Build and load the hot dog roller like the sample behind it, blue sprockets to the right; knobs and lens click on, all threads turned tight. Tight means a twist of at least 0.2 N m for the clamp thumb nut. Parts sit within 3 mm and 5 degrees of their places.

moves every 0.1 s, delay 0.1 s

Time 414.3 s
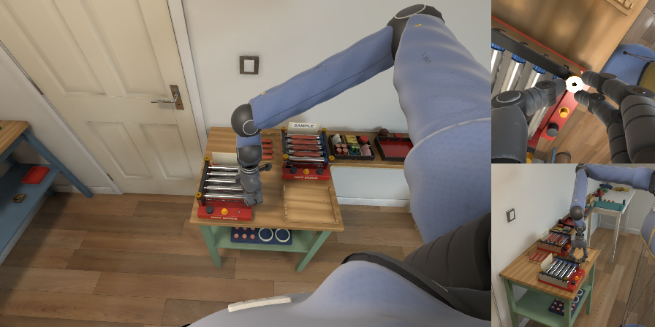C552 R503688359500600500546500411015t500479676i515520677m485513678e595554384 E481551

R501499499500449499500e497491501
R500499499500450499500t500501499i500496499m500498499
R500499499500450499500
R500499499500450500500e500493500
R500499499500450500500
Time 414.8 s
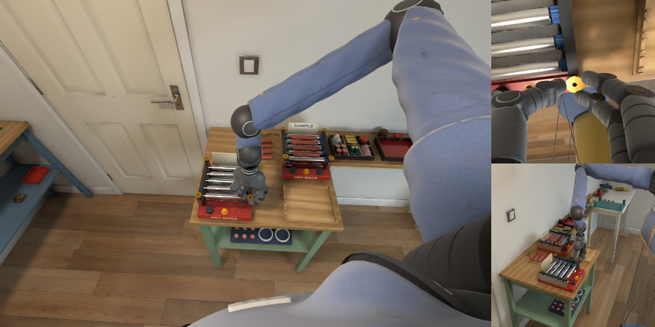C552 R504688358501600500599500483015t500479676i515520677m485512678e593550385 E481551

R500499499500449500500i500496499e499492500
R500499500500450500500i500496499
R500499500500450500500i500495499m500498500e498491500
R499499499500451500500
R499499499500451500500t500502500
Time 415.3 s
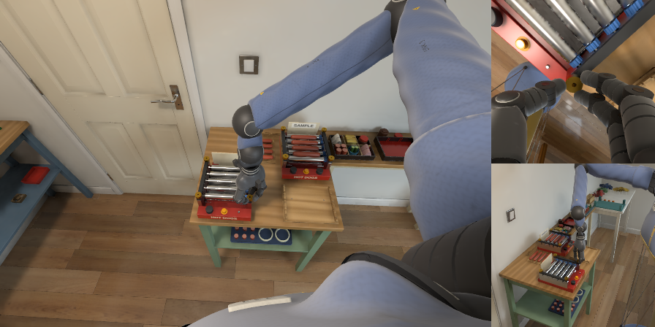C552 R504688358500600500573500568015t500479676i515519677m485512678e590545385 E481551

R499499499500451499500
R499499499500452499500e498493500
R499499499499457500500
R498499498499475500500
R498499498
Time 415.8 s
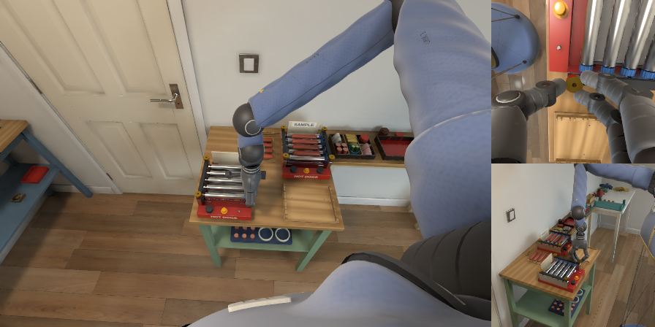C552 R505686358500600500500500600015t500479676i515519677m485512678e589540385 E481551

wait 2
Rt500500501i500499500m500494499
Ri500501501m500495500
Rt500499500
Rt500507498i500496499m500495498
Rt500517493i500487495m500488494
Rt500526488i500480492m500480490
R498499498500502500500t500525488i500480492m500479490
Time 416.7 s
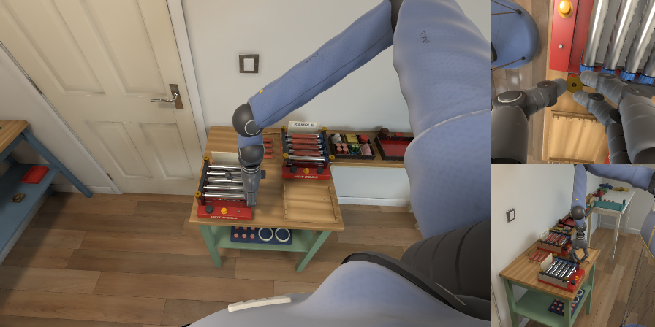C552 R505687358501600500498500600013t500480676i515519678m485511678e588540385 E481551

R498499498500508500500t500525488i500480492
R498499498500515501500i500479492m500483492
R498498498500522501500
R498498498500527500500i500479491
R498499498500528500500e504504499
